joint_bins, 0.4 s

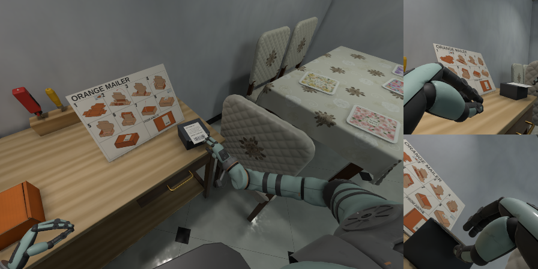R joints 19 49 -53 88 -86 -52 162, 515 -240 80, 85 24 -47, 45 12 88, 24, tips 13 21 104, 17 58 105, 4 57 105. L joints -14 35 1 105 140 -53 -32, 356 240 122, 15 -89 -44, -88 9 -48, 0, tips 12 -34 104, 18 -42 105, 3 -41 105. Torso joints 272. Base. Head -22 43. Camera 117 -32 648, 61 -28 -74, -38 -92 4

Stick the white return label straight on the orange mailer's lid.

142 119 126 108 124 133 136 76 128 128 128 128 128 128 128 128 128 128 128 128 128 128 128 128 0 128 128 128 128 128 128 128 128 128 128 128 128 128 128 128
